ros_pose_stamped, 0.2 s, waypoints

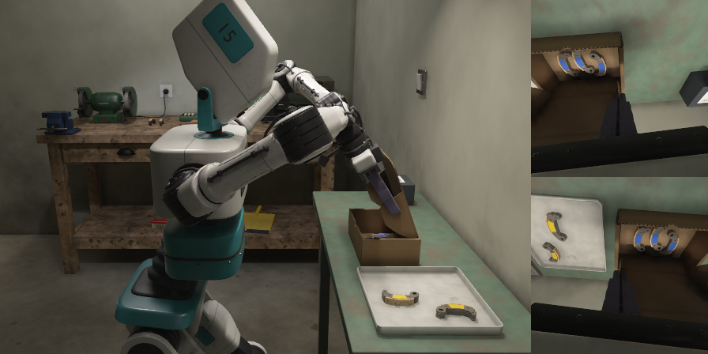R 508 -85 1010, 54 0 -84, 4 100 2, 2. L 504 104 1009, 53 3 -85, -10 99 -3, 2. Base. Camera 254 -1210 1418, -4 96 -28, 100 4 -1
right_pose: {position: {x: 0.5084, y: -0.0852, z: 1.0103}, orientation: {x: 0.024, y: 0.960, z: 0.006, w: 0.279}}
right_gripper: {position: 0.0019}
left_pose: {position: {x: 0.5036, y: 0.1036, z: 1.0095}, orientation: {x: -0.051, y: 0.960, z: 0.002, w: 0.277}}
left_gripper: {position: 0.0019}
base: {forward: 0.0000, left: 0.0000, turn_left: 0.000}

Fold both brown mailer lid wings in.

right_pose: {position: {x: 0.4970, y: -0.0849, z: 0.9993}, orientation: {x: 0.024, y: 0.938, z: 0.009, w: 0.346}}
right_gripper: {position: 0.0003}
left_pose: {position: {x: 0.4923, y: 0.1028, z: 0.9985}, orientation: {x: -0.049, y: 0.938, z: 0.004, w: 0.343}}
left_gripper: {position: 0.0002}
